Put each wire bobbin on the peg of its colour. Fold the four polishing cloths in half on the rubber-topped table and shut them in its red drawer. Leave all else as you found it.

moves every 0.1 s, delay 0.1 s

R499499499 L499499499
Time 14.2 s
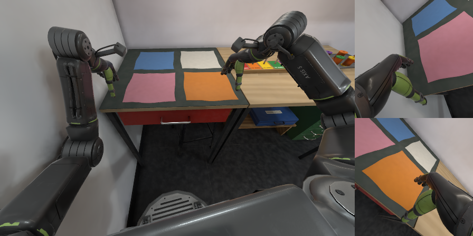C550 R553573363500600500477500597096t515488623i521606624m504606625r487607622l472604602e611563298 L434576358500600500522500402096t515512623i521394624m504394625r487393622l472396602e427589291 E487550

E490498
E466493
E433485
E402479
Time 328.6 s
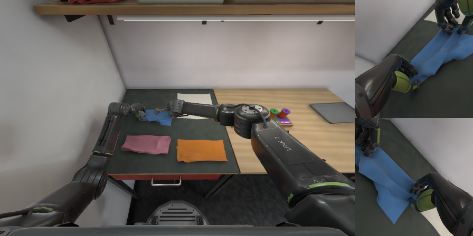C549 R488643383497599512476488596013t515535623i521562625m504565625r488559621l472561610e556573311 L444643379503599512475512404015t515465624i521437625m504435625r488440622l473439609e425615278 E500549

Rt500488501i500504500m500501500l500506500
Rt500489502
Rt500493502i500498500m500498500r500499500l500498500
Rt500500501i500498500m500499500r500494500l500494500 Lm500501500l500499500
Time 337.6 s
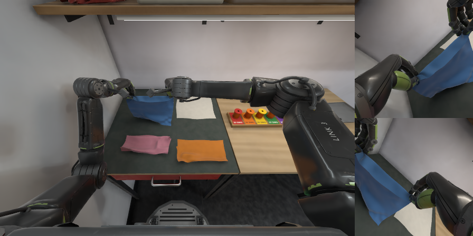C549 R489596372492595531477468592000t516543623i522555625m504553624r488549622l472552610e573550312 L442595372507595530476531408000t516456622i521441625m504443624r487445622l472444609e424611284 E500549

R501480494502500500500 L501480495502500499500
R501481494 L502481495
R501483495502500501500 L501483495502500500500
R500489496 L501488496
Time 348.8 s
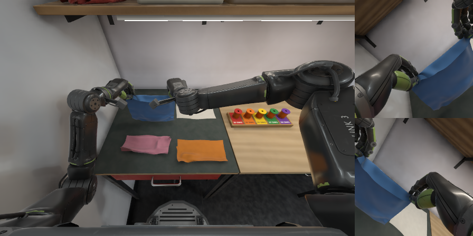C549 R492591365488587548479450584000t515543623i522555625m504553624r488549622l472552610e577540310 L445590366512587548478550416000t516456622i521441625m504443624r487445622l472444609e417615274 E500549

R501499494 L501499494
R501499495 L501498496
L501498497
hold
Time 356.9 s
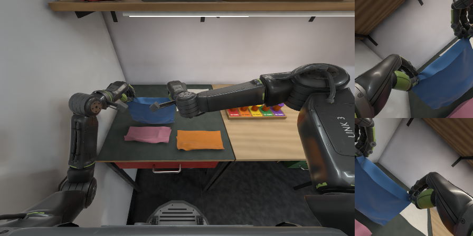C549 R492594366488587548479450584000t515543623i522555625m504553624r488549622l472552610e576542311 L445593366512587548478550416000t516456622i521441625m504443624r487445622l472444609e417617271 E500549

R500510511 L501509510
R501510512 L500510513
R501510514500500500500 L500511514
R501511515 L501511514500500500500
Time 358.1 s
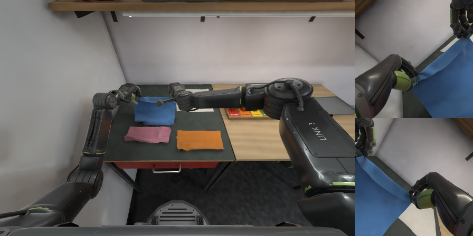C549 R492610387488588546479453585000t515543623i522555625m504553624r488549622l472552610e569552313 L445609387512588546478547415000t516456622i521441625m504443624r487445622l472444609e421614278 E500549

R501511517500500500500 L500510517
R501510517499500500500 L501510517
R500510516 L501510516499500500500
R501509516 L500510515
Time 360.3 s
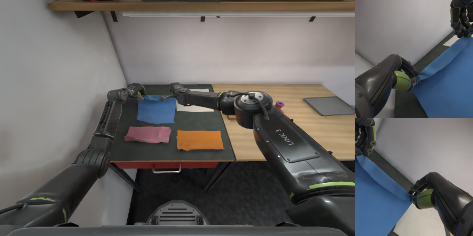C549 R492623406489589543478455587000t515543623i522555625m504553624r488549622l472552610e553563313 L445623406511590543477544413000t516456622i521441625m504443624r487445622l472444609e427605291 E500549

R501499495499500500500 L501498496
R500498492 L500499492499500501500
R500499489498500500500 L500499489498500501500
R501500487497500499500 L500500487497500500500
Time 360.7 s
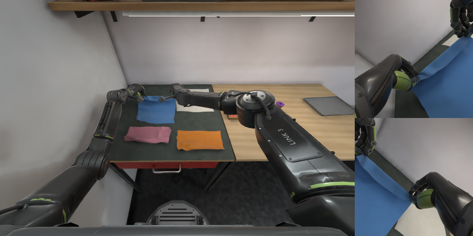C549 R491623404489590542478457587000t515543623i522555625m504553624r488549622l472552610e555562313 L445623404511590542477543413000t516456622i521441625m504443624r487445622l472444609e426606290 E500549

R501500486497500499500 L500500486497500501500
R500501485497500499500 L500501485497500501500
R500502485497500499500 L501501486497500501500
R501503486497500499500 L501502486497500501500
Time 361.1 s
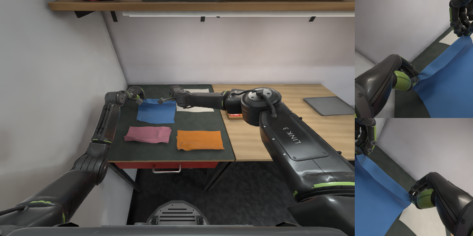C549 R491624398491592538477461589000t515543623i522555625m504553624r488549622l472552610e558560314 L444624398510592538477539411000t516456622i521441625m504443624r487445622l472444609e425608286 E500549

R501503487497500500500 L501502487497500501500
R500503487496500500500 L501503487497500501500
R500502486496500499500 L501503486496500501500
R501503486496500499500 L501503486496500501500
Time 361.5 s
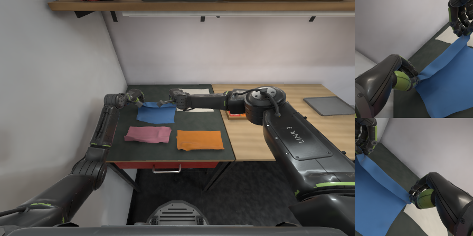C549 R491626393491594534477465591000t515543623i522555625m504553624r488549622l472552610e560559314 L444625393508594534477535409000t516456622i521441625m504443624r487445622l472444609e424611283 E500549

R501504486496500499500 L501504486496500501500
R501504487496500499500 L501505487496500501500
R500504487496500499500 L501504487496500501500
R500505487496500499500 L501505487495500501500
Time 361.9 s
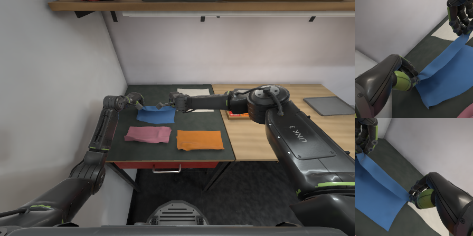C549 R491628387493596527477472593000t515543623i522555625m504553624r488549622l472552610e561558314 L444628387507596528476528407000t516456622i521441625m504443624r487445622l472444609e423612281 E500549

R501505487496500499500 L501504487495500501500
R501505487496500499500 L501504488496500501500
R500505488495500499500 L501504489496500501500
R500505489495500499500 L501505489496500501500
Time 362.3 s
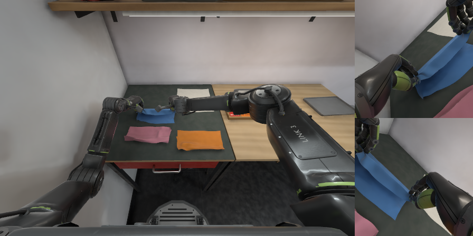C549 R491631381495598521476478595000t515543623i522555625m504553624r488549622l472552610e562557314 L444630382505598521476522405000t516456622i521441625m504443624r487445622l472444609e422614278 E500549

R500504489496500499500 L501504489496501501500e502502498
R501504490497500499500 L501504490496501501500
R501503492497500499500 L501503491497500501500
R501502494 L501502494497500501500
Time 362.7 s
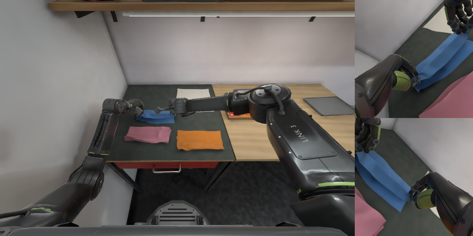C549 R491633377496599516476483596000t515543623i522555625m504553624r488549622l472552610e562557314 L444633378504599516475516405000t516456622i521441625m504443624r487445622l472444609e422615277 E500549

R500500496499500500500 L501500496
R501500497499500500500 L500499498
hold
hold
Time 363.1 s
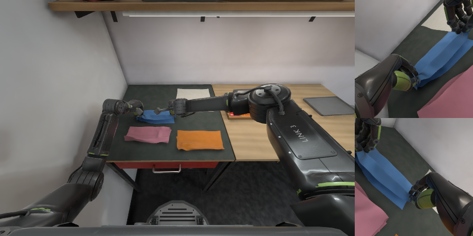C549 R491635376496599513476486596000t516543623i522555625m504553624r488549622l472552610e562557314 L444634376504599513475514404000t516456622i521441625m504443624r487445622l472444609e422615277 E500549

hold
L501499498
R500499498
R500500496499500500500 L500500496499500501500
R500501494498500499500 L500501494498500501500
R500502493498500499500 L500502493498500501500
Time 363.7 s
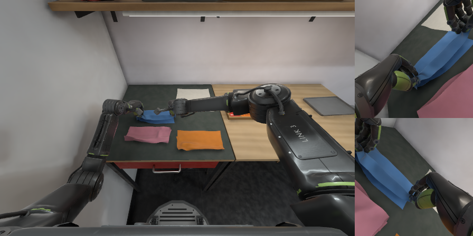C549 R491635375496599513476487596000t516543623i522555625m504553624r488549622l472552610e562557314 L444634375503599513475513404000t516456622i521441625m504443624r487445622l472444609e422615276 E500549

R499503493498500500500 L500502494498500500500
R500504495498500500500 L500503495498500500500
R501504497498500499500 L500504497498500501500
R501504499 L501505499
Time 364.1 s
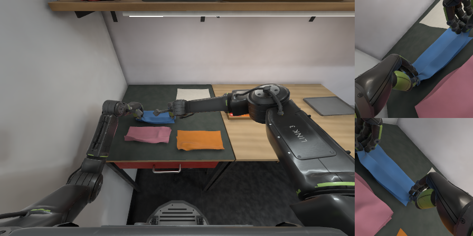C549 R491637373497600509476490597000t516543623i522555625m504553624r488549622l472552610e561557314 L444636373503600509475510404000t516456622i521441625m504443624r487445622l472444609e421616275 E500549

R501505500499500500500 L501504500
R501505501 L501503501
R501503501 L501503501499500500500
R501502502 L501503502
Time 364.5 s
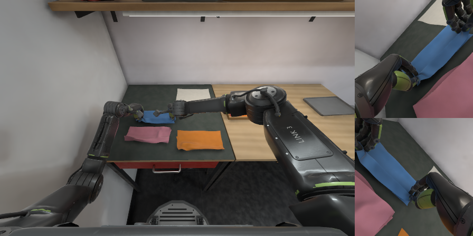C549 R491639373498600508476492597000t516543623i522555625m504553624r488549622l472552610e560559314 L444638373502600508475509404000t516456622i521441625m504443624r487445622l472444609e421616275 E500549

R501502502 L501502503
R501502503 L501502503
R500502503 L500502503
R500502503 L500502503i500506498
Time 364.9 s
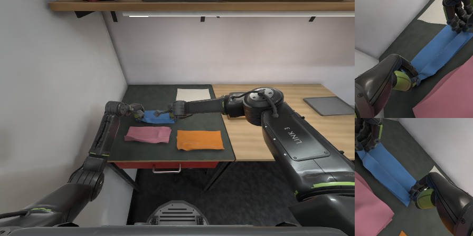C549 R491641374498600508476492597000t516543623i522555625m504553624r488549622l472552610e559560314 L444640375502600507475508404000t516456622i521441625m504443624r487445622l472444609e422615277 E500549

R501501502 L501501502
R501500501 L501500501
R501500500 L501500500
hold
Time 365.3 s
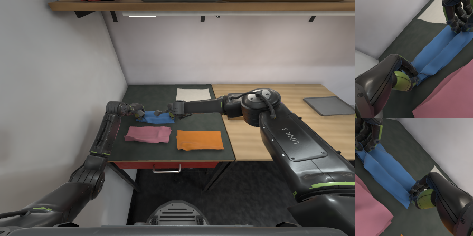C549 R491641376498600508476492597000t516543623i522555625m504553624r488549622l472552610e558561314 L444641376502600507475508404000t516456622i521441625m504443624r487445622l472444609e423615278 E500549

hold
hold
R501497500 L500498500501500500500
R501496501501500500500 L500496501
R501492504502500500500 L500493504502499500500
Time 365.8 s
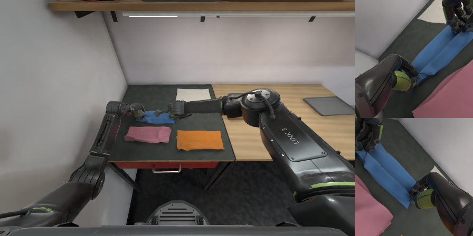C549 R491642376498600508476492597000t516543623i522555625m504553624r488549622l472552610e558561314 L444641376502600508475508404000t516456622i521441625m504442624r487445622l472444609e422615278 E500549

R501489506503500501500 L500489506504499499500
R501487507504500501500 L500486508505500499500
R501486508505500501500 L500486509505501499500
R501486511506500502500 L500486511505500499500
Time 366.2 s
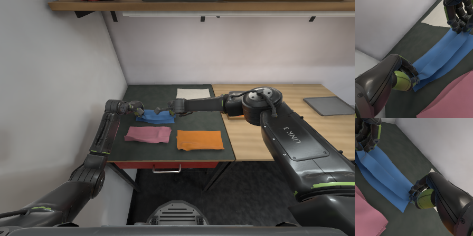C549 R491638379497599512476488596000t516543623i522555625m504553624r488549622l472552610e558559314 L444637379503599513475513404000t516456622i521441625m504443624r487445622l472444609e423614278 E500549

R501487513506500502500 L501487512506500499500
R501488514506500502500 L501487514506500498500
R500488514507500502500 L500488515506500498500
R501489515507500501500 L500488515507500499500
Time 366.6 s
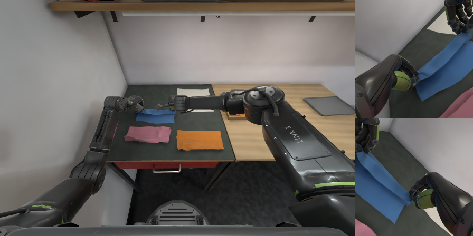C549 R491632385495598521476479595000t516543623i522555625m504553624r488549622l472552610e559558314 L444632385505598521475521405000t516456622i521441625m504443624r487445622l472444609e423612281 E500549

R501490515506500501500 L500489515507500499500
R501492516506500502500 L501492517506500498500
R501494518506500502500 L501495518505500498500
R501496519505500502500 L500496519505499499500
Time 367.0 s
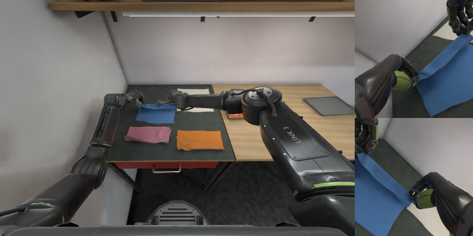C549 R490628393493595530477469592000t515543623i522555625m504553624r488549622l472552610e557560314 L444628393508595530476531408000t516456622i521441625m504443624r487445622l472444609e424610285 E500549

R501497518505500501500 L500496519506499499500
R502497516505500501500 L501497516505500499500
R501497512 L501497512503500499500
R501498504 L501497504501500500500
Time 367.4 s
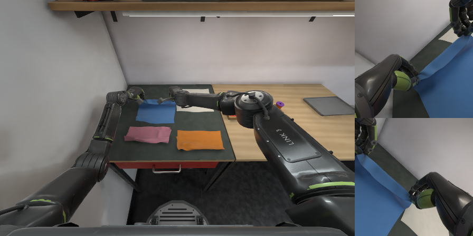C549 R491627402491593537477462590000t515543623i522555625m504553624r488549622l472552610e553563313 L444627402510593537477538410000t516456622i521441625m504443624r487445622l472444609e426606289 E500549

R501498496499500500500 L501497496499500501500
R501498490497500499500 L500499490497500501500
R501499487495500499500 L500499487495500502500
R501501486494500498500 L501501486493500502500
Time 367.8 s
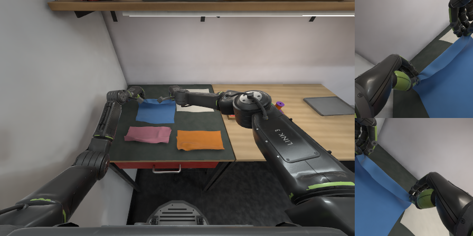C549 R490627402491593535477464590000t515543623i522555625m504553624r488549622l472552610e553562313 L444626402509593535477536410000t516456622i521441625m504443624r487445622l472444609e426606289 E500549

R501502485492500498500 L502502486492500502500
R501504485491500498500 L501503486491500502500
R500504485490500497500 L501504485490500503500
R500505486489500497500 L502505486489500503500
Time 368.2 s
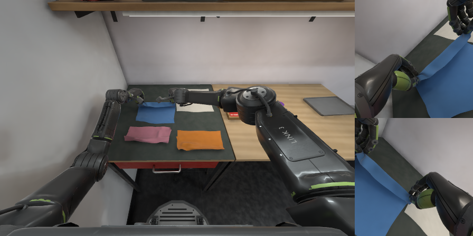C549 R491629395494597524476475594000t515543623i522555625m504553624r488549622l472552610e554559314 L443628396506597524476525406000t516456622i521441625m504443624r487445622l472444609e425606289 E500549

R501506487488500497500 L501506488488500503500
R501507488488500497500 L501506489488500503500
R500507489488500497500 L502506489488500503500
R500507490489500497500 L502507491489500503500
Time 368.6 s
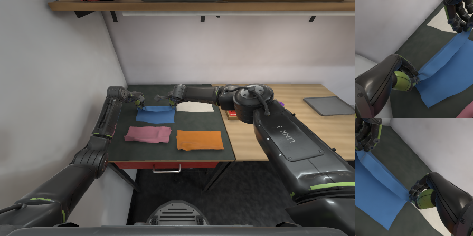C549 R491632390498600507476493597000t516543623i522555625m504553624r488549622l472552610e551558314 L443631390502600507475507403000t516456622i521441625m504443624r487445622l472444609e425604291 E500549

R501506492490500498500 L501506493490500503500
R501506493491500498500 L501506493491500502500
R501506494492500498500 L501505494493500502500
R500504495495500499500e490512497 L501503496495500502500
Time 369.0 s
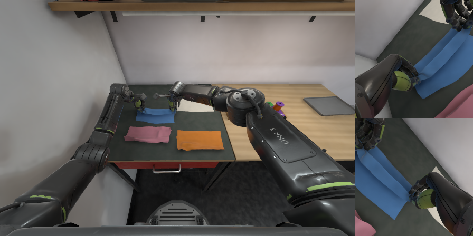C549 R490635386502600492476508597000t516543623i522555625m504553624r488549622l472552610e546561313 L444634386498600492475492403000t516456622i521441625m504443624r487445622l472444609e427601294 E500549

R501501497498500499500e495510497 L501500498497500501500
L501500498
R501498498500500500500
hold
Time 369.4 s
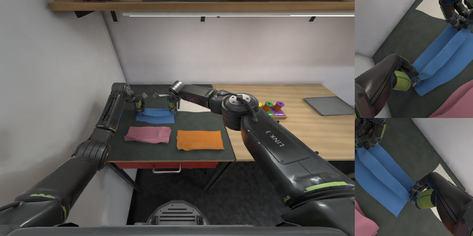C549 R490637385504599486476515596000t516543623i522555625m504553624r488549622l472552610e544564312 L444636385496599485476485404000t516456622i521441625m504443624r487445622l472444609e427600295 E500549

hold
hold
R502499498499500500500 L501499498499500500500
R501499497
R501501496497500499500e491508497 L501500497497500501500
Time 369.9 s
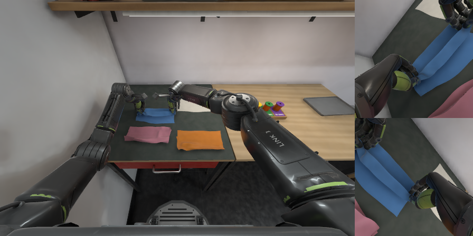C549 R490637385504599485476516596000t516543623i522555625m504553624r488549622l472552610e544564312 L444636385496599485476484404000t516456622i521441625m504443624r487445622l472444609e427600296 E500549

R501502494495500498500e487510496 L500501495495500502500
R501504493494500498500 L500502494494500502500
R500503493494500499500 L501503493494500502500
R501502493495500499500 L501503493495500501500
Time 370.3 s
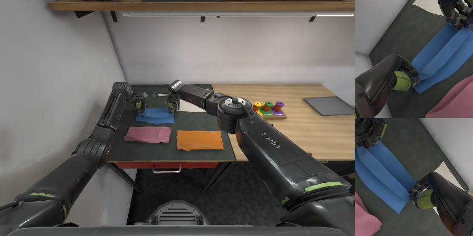C549 R490638383506597478476522594000t516543623i522555626m504553624r488549622l472552610e539566311 L443637383494597478476478406000t516456622i521441625m504443624r487445622l472444609e428598297 E500549

R501502493496500499500 L501502494496500501500
R501502493 L501502495
R501502494 L501502496
R503502496 L501502496
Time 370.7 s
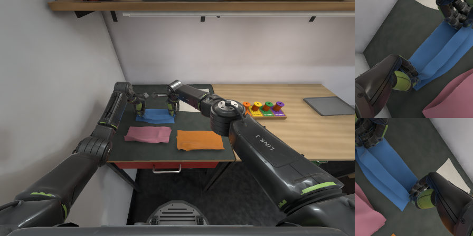C549 R490640381507596472476529593000t516543623i522555626m504553624r488549622l472552610e536568310 L444639381493596472476472407000t516456622i521442625m504443624r487445622l472444609e429597298 E500549

R502502496 L500501497
L500501498
R501500497501500500500
hold
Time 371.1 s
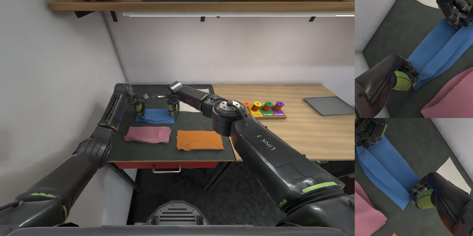C549 R490641380507596473476528593000t515543623i522555626m504553624r488549622l472552610e537568311 L443640380493596473476472407000t516456622i521441625m504443624r487445622l472444609e429598297 E500549

L501499499501500500500
hold
hold
hold
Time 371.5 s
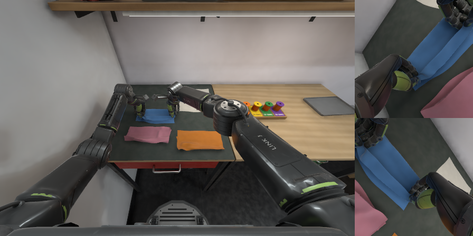C549 R490641380507596473476528593000t515543623i522556626m504553624r488549622l472552610e538568311 L443641380493596473476473407000t516456622i521441625m504443624r487445622l472444609e428599297 E500549

hold
R502499498501500501500 Lt500494498
R502500498502500501500t501505498i499493498m500500499r500502500l500502500 L501498498502500500500t500496499i500505499m500501500
R502499497503500501500t500496500i499501499m500505500r500508500l500505500 L501498497503500499500t500497499i500504499
R501499496503500501500t500490502i499505500m500508501l500511500e510503501 L500499497503500499500t500500499i500503499m500500501r500499500l500498500
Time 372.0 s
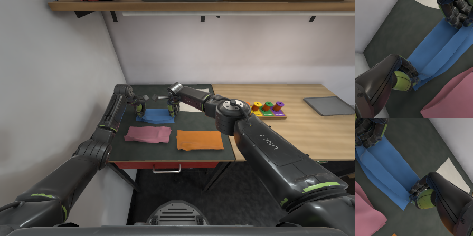C549 R490642380506597475476526594000t515542623i522555626m504554624r488550622l472552610e540568311 L443641380493597475476474406000t516456623i521442625m504443624r487445622l472444609e428599296 E500549

R501498497504500501500t500490502i499506500r500510500l500510500e511505500 L500498498504500499500t499508501i500498500m500496501r500494500l500493500
R501498497505500501500t500489501i500508500m500507501r500509500l500506499 L501498497505500499500t499513502i500495501m500494501r500492500l499491500
R501498497505500501500r500508500l500507500 L501498497505500499500t499513502i500493501m500493500r500492500l500491500
R501497497505500501500t500495500i500505500m500505500r500506500l500507500 L501498497505500499500t500510501i500493500m500494500r500492500l500493500
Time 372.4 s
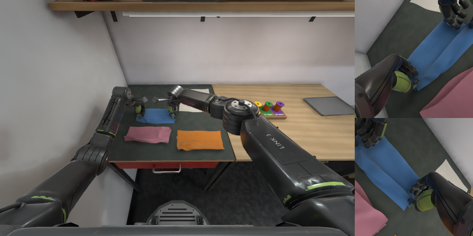C549 R490641379505598482476519595016t515531624i521562625m504563625r488562621l472562609e546569312 L443641379495598481476481405012t515465624i521439625m504438625r487439622l472437609e427602293 E500549

R501497496505500502500t500496500i500505500m500505500r500505500l500507500 L501497497505500499500t500506500m500496500l501495500
R502497497505500502500t500496500r500504500l500504500 L500498497505500499500t500505500i500496500m500496500r500495500l501496500
R502497497505500501500t500495500i500504500m500504500r500504500l500504500 L500497497505500499500t500505500i500496500m500495500r500495500l500495500
R501497497505500501500i500503500r500503500 L501496497505500499500
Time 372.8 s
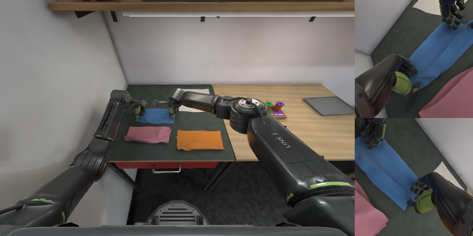C549 R490641379503599489476511596027t515526624i521568625m504568625r488568621l472570609e551568312 L443640379497599489476488404026t515474624i521433625m504433625r487432622l473430609e425606289 E500549

R501496497504500502500t500497500i500503500m500503500r500503500l500503500 L501496497505500499500t500503500i500497500m500497500r500497500l500497500
R501494497504500502500 L500495497504500499500
R501492497504500501500t500498500i500502500m500502500r500502500l500502500 L501493498504500499500t500502500i500498500m500498500r500498500l500498500
R501491498504500501500 L501491498504500499500i500498500
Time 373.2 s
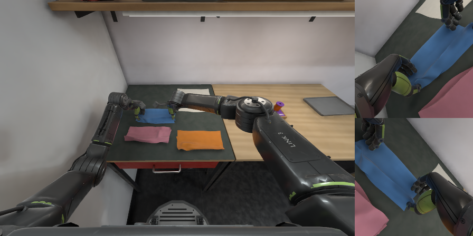C549 R490639378501600496475504597033t515523624i521571625m504571625r488572622l472573609e555567313 L443639379498600496475496403033t515477624i521429625m504429625r487428622l473427609e424609286 E500549

R501490498503500501500 L501489498503500499500
R501487498502500500500 L501487499
R501485499 L501485499
R501484499 L501484499501500500500
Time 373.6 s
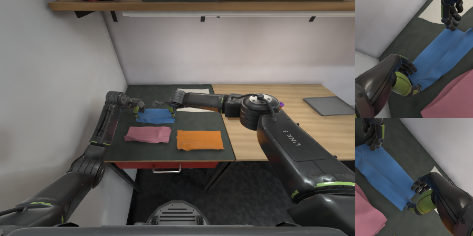C549 R490634378500600500476500597035t515522624i521572625m504572625r488573622l472574609e558564313 L443634379500600499475499403036t515478624i521428625m504428625r487427622l472425609e423609285 E500549

R501486498 L501485499
R501489498 L500489499
R501494499 L500493499
R501497499
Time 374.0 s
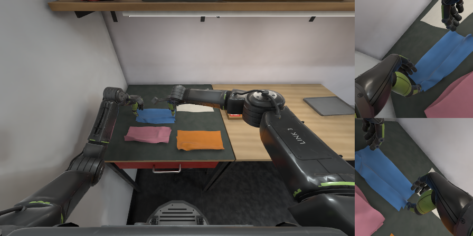C549 R490630378501600500475500597035t515522624i521572625m504572625r488573622l472574609e559561313 L443629379500600500476500403036t515478624i521428625m504428625r487427622l472425609e422608286 E500549

hold
hold
B500499500
B506492500
B516481499
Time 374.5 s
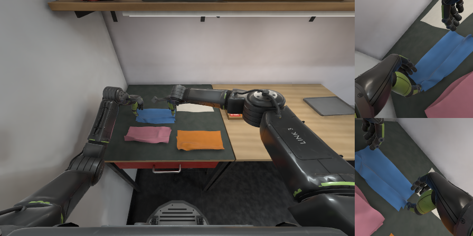C549 R490629378501600500475500597035t515522624i521572625m504572625r488573622l472574609e559561313 L443629379500600500475500403036t515478624i521428625m504428625r487427622l472425609e422608286 E500549

R504500501500500501500 B524471499
L507500503 B528466498
B526469498
R499499498 B518479499
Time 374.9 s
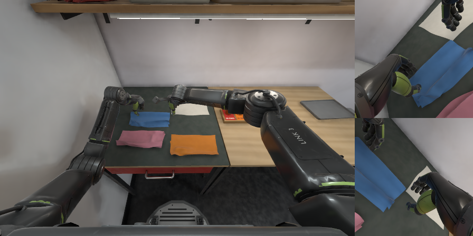C549 R491629379500600500476500597035t515522624i521572625m504572625r488573622l472574609e561561314 L444629379500600500475500403036t515478624i521428625m504428625r487427622l472425609e423608287 E500549

B507491500
hold
hold
hold
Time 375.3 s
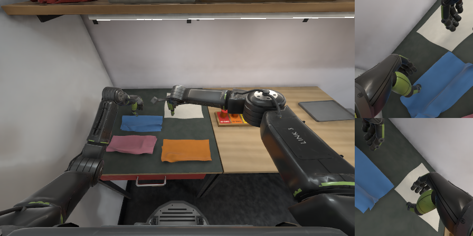C549 R489629377500600500475500597035t515522624i521572625m504572625r488573622l472574609e558561312 L442629377499600500476500403036t515478624i521428625m504428625r487427622l472425609e420608284 E500549

hold
hold
hold
hold
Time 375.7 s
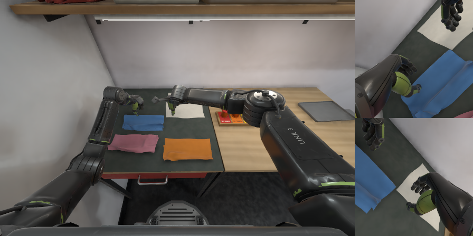C549 R490630378500600500475500597035t515522624i521572625m504572625r488573622l472574609e559561313 L443629379500600500475500403036t515478624i521428625m504428625r487427622l472425609e422608286 E500549

hold
hold
R504499500 L504499500
R509500502t500498500i500502500m500502500r500502500l500502500 L510500502t500502500i500499500m500498500r500498500l500498500
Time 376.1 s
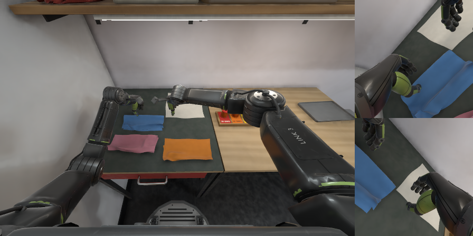C549 R490629378500600500475500597035t515522624i521572625m504572625r488573622l472574609e560561314 L443629378500600500475500403036t515478624i521428625m504428625r487427622l472425609e422608286 E500549

R519501504 L519500505501500500500
R528501506501500501500t500497500i500503500m500503500r500503500l500503500 L528500507t500504500i500497500m500497500r500497500l500497500
R535501508 L534500509501500500500
R538501509502500500500t500496500i500503500m500503500r500503500l500504500 L537501510t501504500i500496500m500497500r500497500l500497500e512492512
